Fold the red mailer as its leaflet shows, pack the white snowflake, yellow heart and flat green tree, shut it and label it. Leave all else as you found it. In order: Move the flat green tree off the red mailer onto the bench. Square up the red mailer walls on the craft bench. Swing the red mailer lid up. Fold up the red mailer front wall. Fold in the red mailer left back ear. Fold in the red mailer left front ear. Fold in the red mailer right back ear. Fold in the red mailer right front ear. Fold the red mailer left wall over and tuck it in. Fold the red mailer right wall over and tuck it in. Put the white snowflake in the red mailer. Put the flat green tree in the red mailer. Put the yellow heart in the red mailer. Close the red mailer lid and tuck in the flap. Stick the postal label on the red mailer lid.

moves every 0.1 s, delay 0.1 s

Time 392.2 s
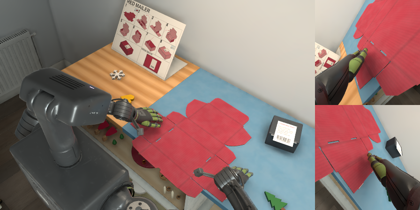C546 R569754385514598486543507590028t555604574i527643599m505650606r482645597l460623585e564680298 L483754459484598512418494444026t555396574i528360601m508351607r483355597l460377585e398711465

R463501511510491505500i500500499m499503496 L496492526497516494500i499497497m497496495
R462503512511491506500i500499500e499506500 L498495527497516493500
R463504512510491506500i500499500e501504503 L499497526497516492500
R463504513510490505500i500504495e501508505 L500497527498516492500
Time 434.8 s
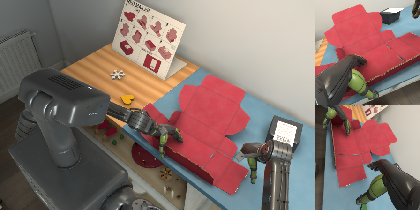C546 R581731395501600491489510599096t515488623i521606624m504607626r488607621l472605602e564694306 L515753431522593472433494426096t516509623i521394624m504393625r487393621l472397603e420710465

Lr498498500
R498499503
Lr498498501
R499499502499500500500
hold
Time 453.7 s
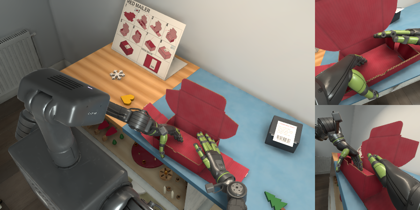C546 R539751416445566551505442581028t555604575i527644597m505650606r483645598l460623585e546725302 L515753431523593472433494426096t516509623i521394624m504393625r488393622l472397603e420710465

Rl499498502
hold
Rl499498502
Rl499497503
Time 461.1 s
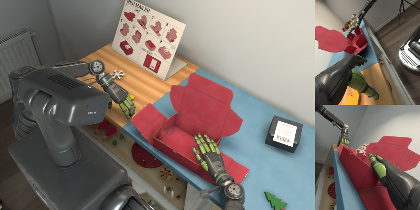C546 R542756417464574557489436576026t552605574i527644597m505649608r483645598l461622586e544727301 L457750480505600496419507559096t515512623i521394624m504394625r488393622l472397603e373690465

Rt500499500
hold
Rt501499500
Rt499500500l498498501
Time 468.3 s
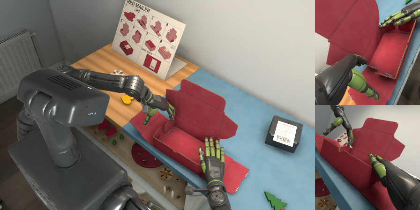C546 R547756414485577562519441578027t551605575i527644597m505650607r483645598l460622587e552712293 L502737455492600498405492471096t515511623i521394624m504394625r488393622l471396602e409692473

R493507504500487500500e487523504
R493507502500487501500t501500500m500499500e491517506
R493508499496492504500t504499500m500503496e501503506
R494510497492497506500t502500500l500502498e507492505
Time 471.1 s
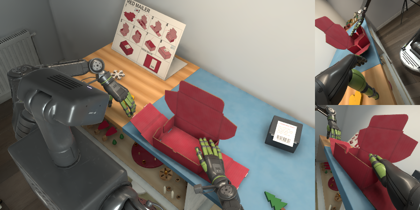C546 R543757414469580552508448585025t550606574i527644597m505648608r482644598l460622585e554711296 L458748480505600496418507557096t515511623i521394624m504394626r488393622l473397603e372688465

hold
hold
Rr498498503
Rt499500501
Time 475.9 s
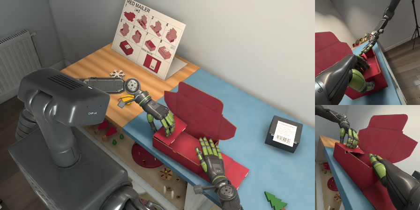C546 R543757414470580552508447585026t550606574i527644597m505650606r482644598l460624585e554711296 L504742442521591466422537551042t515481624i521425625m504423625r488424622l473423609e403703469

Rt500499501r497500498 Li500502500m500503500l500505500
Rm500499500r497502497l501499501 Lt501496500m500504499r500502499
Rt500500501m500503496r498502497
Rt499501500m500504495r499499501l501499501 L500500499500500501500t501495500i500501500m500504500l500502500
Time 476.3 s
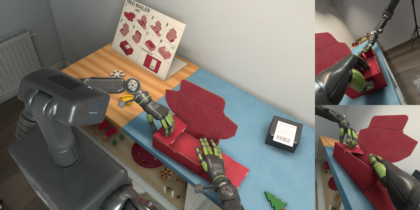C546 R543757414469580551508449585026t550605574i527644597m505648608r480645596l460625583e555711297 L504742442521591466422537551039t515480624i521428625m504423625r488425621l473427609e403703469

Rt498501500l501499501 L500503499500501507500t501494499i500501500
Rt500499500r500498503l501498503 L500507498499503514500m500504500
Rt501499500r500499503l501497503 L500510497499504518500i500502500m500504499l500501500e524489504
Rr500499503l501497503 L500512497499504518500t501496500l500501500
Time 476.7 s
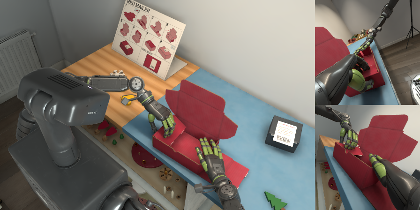C546 R544757414469580551508449585026t550606574i527644597m505650606r481645596l460624584e555711297 L504744442508593464419527553034t515477623i521429625m504425625r488425621l473429609e407702470

Rt501500500m500499500r500498504 L499512497499504518500
Rt499500500m500503496r499497503l501498502 L498510498499504518500t500496500i500501500m500502500l500501500
Rt498501500r499496504l501498502 L498508499499505516500i500501500m500502501
Rr498495505l501498502 L498506500498504514500t500496500i500502500m500503501l499500500
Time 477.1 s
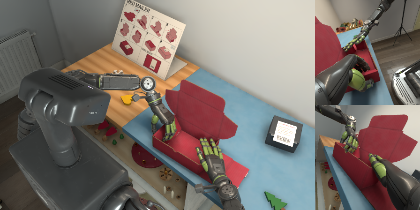C546 R544757414469580551508448585026t550606574i527644597m505649608r483646595l460622586e555711297 L503748442481591464419506558030t516474624i521431625m504428624r488425621l473429609e418698470

Rl501498502 L497504501498502509500t500495499i500503500m500503500
Rr498496505 L497502502498501504500t500494499i500504500m500504499l500501500
Rt500499501l502499502 L497500502t500494499i500504499m500505499
L498498501t500494499i500505499m500505499l500502500
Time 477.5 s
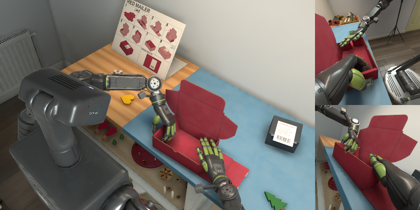C546 R544757414469580551508448585026t550606574i527644597m505650606r483645596l460621587e555711297 L502749442470588462420499560023t516469623i521433625m504430625r488426621l473429609e425698469

Rr498496505 L498497501t500494499i500506499m500506499
Rl501501499 L499496501500501500500t500493498i500507498m500506498r500501500
Rl501502498 L499495501t501492498i500508498m500507498
Rt500501500 L498495501t501491497i500508498m500507498
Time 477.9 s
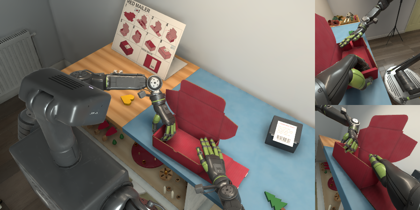C546 R544757414469580552508448585027t549605574i527644597m505650606r483646596l460621588e555711297 L501748442470587462421499561019t516467623i521435625m504432625r488426621l473430609e425697469

Rr497495506l501502498 L498496501t501489497i500508498m500507498r500501500l500501500
Rr497495506l501502498 L498496501499501499500t501489497i500509498m500507498
Rt499500500r497495506 Lt501488496i499510497m501508497r500501500
Rt502498500l502502498 L498499501500500500500t501487496i499511497m501509497r500501500l500501500
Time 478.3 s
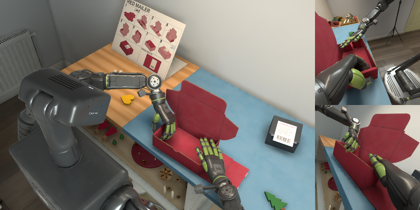C546 R544757414469580552508448585026t551606574i527644597m505650606r482646596l460622586e554711296 L501747443470587462421500562017t516466623i521435625m504432625r488427621l473431609e425697470

Lt501486495i499512496m501510497r500502500
Lt501485495i500513496l500502500
Rt503499501l501501499 Lt501484494i500514496m500510497r500502500
Rt503499501m500499500 Lt501483494r500502500
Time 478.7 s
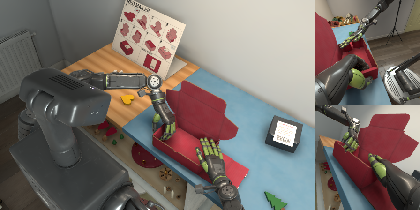C546 R544757414469580552508448585028t553604574i527644597m505650606r483646596l461623585e554711296 L501747442470587462421500561016t516466623i521436625m504433625r488429621l473432609e425697470

Rt502499501m500503496 Lt502481493i499515495m500511496l500502500
Rt498500500m500504495 L498498501
Rr497495506 L498497501t502479492i500516495m501512496r500502500
hold
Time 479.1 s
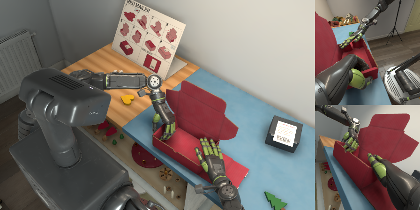C546 R544757414469580552508448585028t554604574i527644597m505650607r483646596l460624584e554711296 L501747442470587462421500561016t515466623i520436625m504433625r488430621l472432610e425697470

Rt501500500r496495505 Lt502477490i500517494m501513495r500503500l500503499
Rt503499500r496493507l500500499
Rt501500500m500499500r496492508
Rm500503496r496492508l501500500
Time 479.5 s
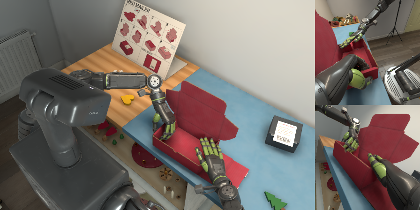C546 R544757414470579553508447584028t554604574i527644597m505650606r483646596l460623584e554711296 L501746442470587462421500561015t516465623i521437625m504434625r488432621l472433609e425697470

Rr496492507 Lr500503499
Rr496494505
Rr496494505l501500500 L498498501
Rt499500500r496494504 L498497501
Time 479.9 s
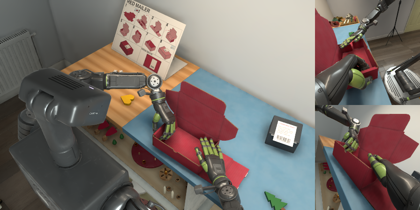C546 R544757414470579553508446584028t554604574i527644597m505650606r483645598l460623585e554712296 L501746442470587462421500562015t516465623i521437625m504434625r488432621l472433609e425697470

Rr495495504
Rt501500500r495496502
Rt501500500r497497501
Rr497499500
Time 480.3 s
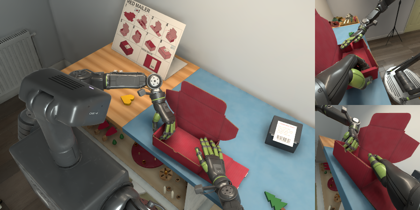C546 R544757414469579552508448585028t554604574i527644597m505650606r481642600l459624583e554711296 L501746442470587462421500562014t516465623i521437625m504434625r488432621l472433609e425697470

Rt498500500
Rr498501499l502499502
Rt499500501r498501499 Lt502478491i499517494r500502500l501501500
Rt501499501r499501499l502498503 L498497502
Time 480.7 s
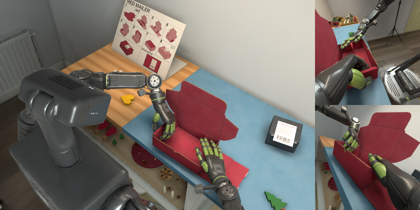C546 R544757414469580552509448585028t553604573i527644597m505650606r481642599l460625583e554711296 L501746442470587462421500562014t516465623i521437625m504434625r488432621l472434609e425697470

Rt502499501r499501499l502497504
Rt500500501r499501499 L498497502
Rt500500501r499501499
Rr499501500
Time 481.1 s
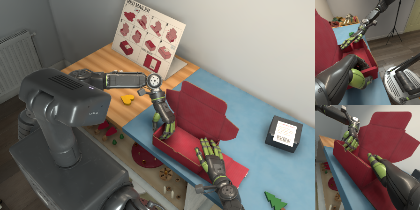C546 R544757414468580551509449585028t555604574i527644597m505650606r482644597l460623585e555711297 L501745442470587462421500562014t516464623i521437625m504435625r488433621l473434609e425697470

Rt497501500m500499500
Rt495502500m500503496 Lm500512494r500503499
Rm500504495r499497504
Rt498501500l501499501
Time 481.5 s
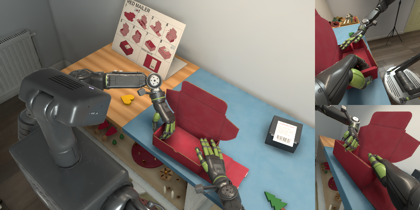C546 R544757414469580551509449585026t553605574i527644597m505648608r482646595l460623585e555711297 L501745442470587462421500562013t516464623i521437625m504435625r487433621l473434609e425697470

Rt499500500r499496505
hold
Rt500499500
Rt498500500m500499500
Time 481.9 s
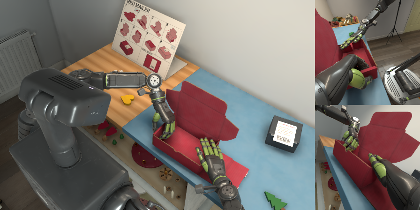C546 R544757414469580552508448585027t551605574i527644597m505650606r483646597l460622586e555711296 L501745442470587462421500562012t516464623i521437625m503436624r487434621l473434609e425697470

Rt498501500m500503496r499496505
Rt499501500
Rt499501500r498496505 Lt502480492l499501500
Rr498497504l502500500
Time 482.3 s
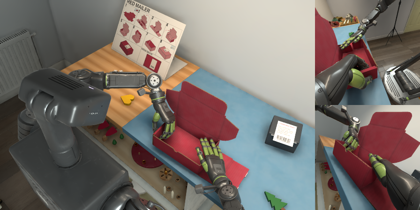C546 R544757414469580552508448585026t551606573i527644597m505650607r483646596l460622586e554711296 L501745442470587462421500562012t516464623i521438625m503436624r487434621l473434609e425697470

Rt499499501
Rt500499501r498495505
Rt500499501r497494506 L499499501500500499500
Rt501499501r497494507 L499500502498500496500
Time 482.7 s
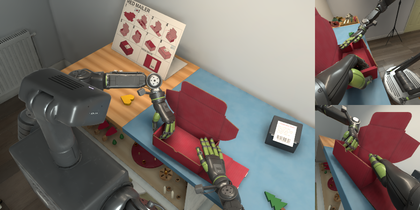C546 R544757414469580552508448585027t551605574i527644597m505650606r484647595l460622586e554711296 L501746442470587462421500562012t516464623i521438625m503436624r487434621l472435609e425697470

Rt500500501r496493507 L498501502495500494500
Rr496494505 L498502502494499493500
Rr496493506l501501499 L498503502495499492500t501480492r500501500l500501500
Rt498500500r496494505 L499502502495500492500t501479491i499518493m501512495e492506499
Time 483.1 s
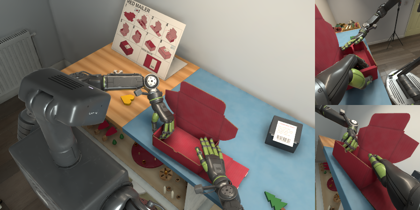C546 R544757414470579553508447584027t552605575i527644597m505650606r483646596l460622586e554711296 L501747443478587455421511561011t516464623i521438625m503437624r487435620l472435609e422700469

Rt499500500r496493506l502502498 L499501502494500492500
Rr496495503 L499500501494500492500t501479492m501511496r500502500l500501500
Rr496495504 L499499501495500493500
Rr496497501l501501499 L500499501497499496500
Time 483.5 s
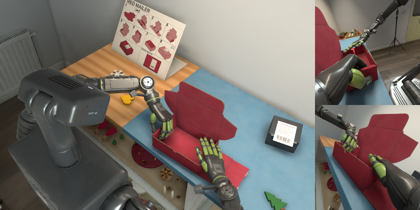C546 R544757414470579552508447585027t551605574i527644597m505650606r482644598l460623584e554712296 L500748443487585449424525560010t516463623i519438625m504438624r487436621l472436609e419703469

Rr497497501
Rr498497501 Lt500480492r500502500l500501500
Rr499499500l501499502
Rm500499500
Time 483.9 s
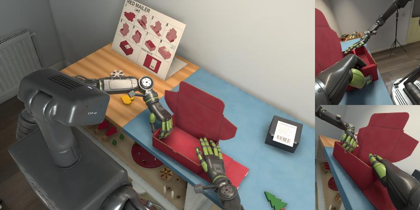C546 R543757414469580551509448585027t551605574i527644597m505650606r481641599l460625583e555711297 L500748443489584447424527559007t516463622i519440625m504440624r487438621l472437609e418704468

Rt500500499m500503496r499500500
Rm500504495r500501499l502497503 Lt499481492r500502500l500501500
Rr500500501l502496504
Rt501500500r500502500l501497503
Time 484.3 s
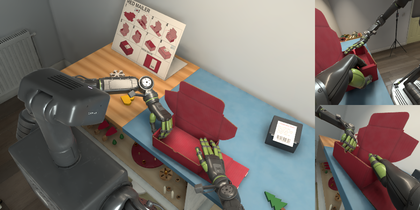C546 R544757414469580551509449585027t552605573i527644597m505650607r482642598l460624584e555711297 L500748443489584447424527559006t516462622i519441624m504442623r487440621l473438609e418704468

Rt501500501r500500502l501499502
Rt502499501l501499501 Li501514494m500505497r500502500l500501500
Rt499500501m500499500r499498503
Rt498500501m500503496l501500500
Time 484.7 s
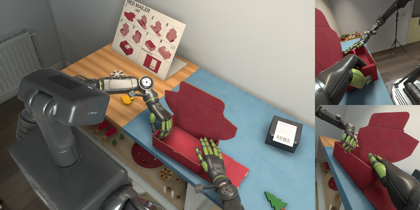C546 R544757414469580551509449585027t554605574i527644597m505650606r483645597l460622586e555711297 L500748443489584447424527559005t516462622i520441624m504442623r487442621l473438609e418704468

Rl501500500
Lr500502500l500501500
hold
L502498498503500504500
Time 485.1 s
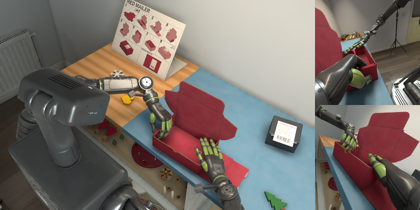C546 R544757414469580551508449585027t553605574i527644597m505650606r483646596l460622586e555711297 L500748443489584447424527559004t516462622i521442624m504443622r487443621l473439609e418704468

Rr498497504 L503498498507500510500
L503499497510500513500t499482493r501502499l500501500
Rr498496504 L503499497511500514500t499480492i499515494m501506498
L503499497508500511500
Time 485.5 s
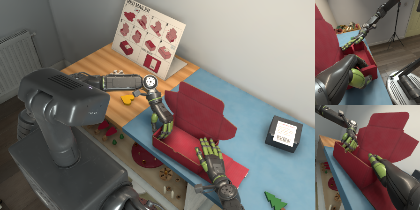C546 R544757414469580551508448585027t553605574i527644597m505650606r483647596l460622586e555711297 L500748443476587457421509561004t515462622i521443624m504443622r488443621l473440609e421700469

Rt499500500r498496505l501501499
Lt500477490i499512495m500504498l500501500
hold
Rr497496504
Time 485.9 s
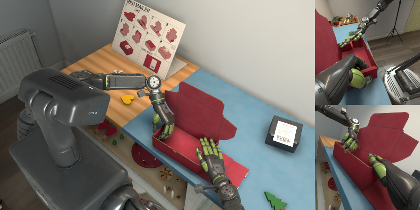C546 R544757414469580552508448585027t552605574i527644597m505650606r483647595l460623585e555711297 L501748443470587461421500561004t515463623i521444624m505444622r488444620l473441609e425698469

Rr497495505
Rr497495506 Lt501476490m500505499l500501500
Rr497494506 L501502500499500501500
Rl501501499 L501507500497500503500
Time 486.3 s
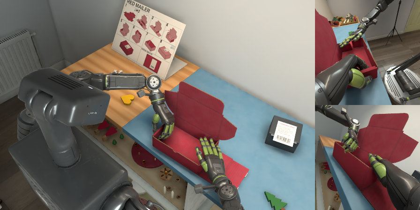C546 R544757414470580552508448585027t552605574i527644597m505650606r483646596l460623585e554711296 L501748443470587461421500561004t515463623i520444624m504444623r488443621l473442609e425698469

Rm500499500 L501510500495500504500
Rm500503496r498496503 L501514500495500505500
Rm500504495l501500501 L501515500496500504500e509506495
Lt502473488i499512496m500504499r500501500l500501500e505504497
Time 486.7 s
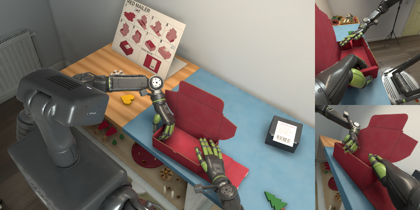C546 R543757414469580551508448585026t552605574i527644597m505648608r482643599l460624584e555711297 L501750443466583455421501561004t517463623i521444624m504444623r488444620l473442609e428700468

Rr498498502
Rr499499502l502498502
Rm500499500l502497503 Lt501475489i500511495
Rm500503496l502498502 Lt500488496i500506498m500502499r500501500
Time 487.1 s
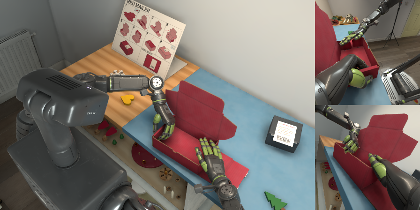C546 R543757414469580551508449585027t552605574i527644597m505650606r481644598l460623585e555711297 L501750443466582455421501562004t518463623i520444624m504444624r488443621l473443609e429699468

Rr499497503l501500500 Lt499500500i500499500m500500499r500499500
Rr499497503l501500500 Lt499502500i500498500m500498500r500498500l500497500
Lt499504500i500495500m500495500r500495500l500495500
Rr499497503 Ll500495500
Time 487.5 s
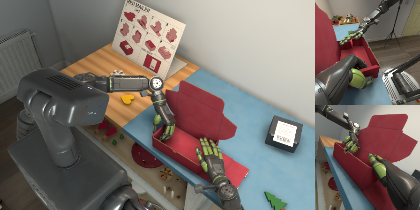C546 R543757414469580551508448585027t552605574i527644597m505650606r482644598l460623585e555711297 L501751443467583456421501561009t518466624i520443624m504443623r488442621l473442609e429700468

hold
hold
Rr499497503
L497508499
L497510499t499500499
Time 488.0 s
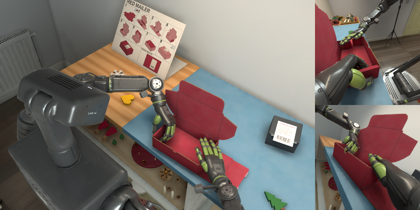C546 R544757414469580551508449585027t552605574i527644597m505650606r482643599l460623585e555711297 L502751443468584456421501561015t518468623i520439624m504439623r488438621l473438609e428700468

Rr499498503 L497512499
L497513499
Rr499498503 L497513498
Rr498499501l501500501 L496513498t500498500
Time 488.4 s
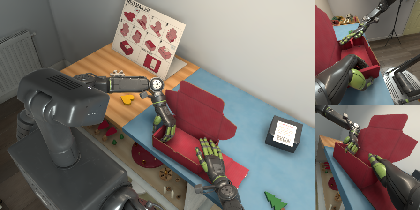C546 R544757414469580551508448585027t552605574i527644597m505650606r483644598l460623585e555711297 L502752443468585457421502561015t518469623i520439624m504439623r488438621l472438609e428700468

hold
Rr498499502
hold
hold
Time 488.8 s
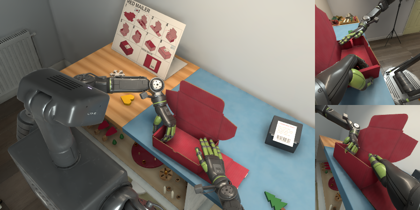C546 R543757414469580551508448585027t552605574i527644597m505650606r483647596l460623585e555711297 L502752443468585458421501562015t518469623i520439624m504439623r488438621l472438609e429700468

L495513498t500497499
Rr498495506l500500499 L495514498
hold
Rr498494506 Lt499497500
Rr497495505
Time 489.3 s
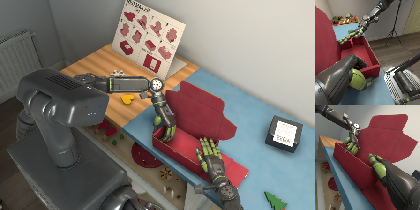C546 R543757414469580552508448585027t552605574i527644597m505650606r483646597l460622587e554711297 L502752443469585458421501562015t518469623i520439624m504439623r488438621l472438609e429700468

Rm500499500 Lt499496499
Rm500503496r497498502l500502497
Rm500504495 Lt499495499
R498503498l501502497 L495512498t497501501i501501501m500501502r499503501l500504500
R499486494498500500500l501502496 L495507498t497503501
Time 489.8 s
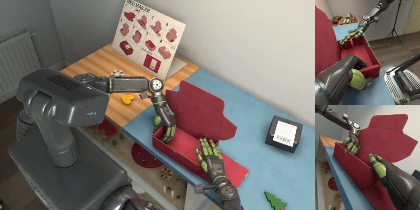C546 R543757414469580552508448585027t552605574i527644597m505649607r482644598l460622587e554711297 L502753443469586459421501562015t518469623i520439624m504439623r488438621l472438609e429700468

R504472487497500498500l501503495 L495503498i501502501m500502502r500504500l501504500
R517472477496501493500t501500500m500499500r501500500l500503495 Li500504500m500504500r500506500l501505500
R527483467495501490500t502500500m500503496r502502498l499502497 Li500505500m500505500
R530488464494501489500t503500500l499501499 Li500505500m500506500r500505500l501504500
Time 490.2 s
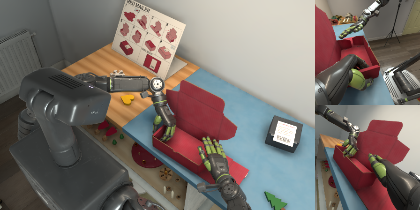C546 R547749407473584548506452587027t552605574i527644597m505650607r480643600l461623586e558699291 L502752443467584457421501562016t515471624i521441625m504441626r488443622l472443609e429700468

R530489465494501489500t503499500 Li500505500m500505500r500504500
R530488466494500489500r501501499 Li500505500m500505500r500501500
R530489466493498489500l499502498 Lt501490498i499504498m500502498r500502499l500502500
R530491469494494491500t498501500 Lt502479494i499509496m500504497r501504498l500503500
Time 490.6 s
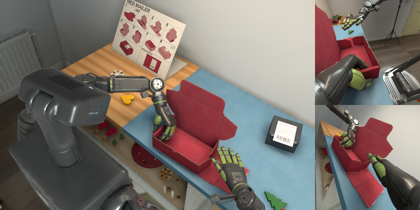C546 R562744391489591540500460591028t556604574i527644597m505650606r482645598l460623585e555687280 L502752443467584457421501562010t515472624i521447626m504446626r487447622l472446609e429700468

R527493474494489493500t497501500 L496506500t503470489i499514493m501507496r501505498
R523495480495486494500t499500500 L500506501498502503500t503471488i499514493m501507496l502502499
R520496485495484496500t501499500 L505506503497504503500t503471488i498515493m501508496l503503499
R518498488495483497500t502499500 L508505504497505503500m500509496l502503499
